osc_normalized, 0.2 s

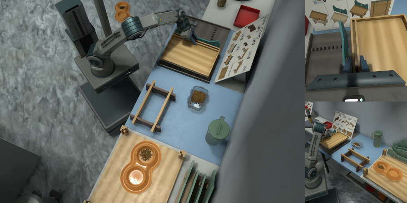R 317 572 93, 50 30 -81, 50 -87 -2, 23. Base. Camera 1022 -195 1502, -34 20 -92, 57 82 -4

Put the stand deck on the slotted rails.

[0.071, -0.140, 0.165, -0.006, 0.002, -0.097, 0.99, 0.000, 0.000, 0.000]
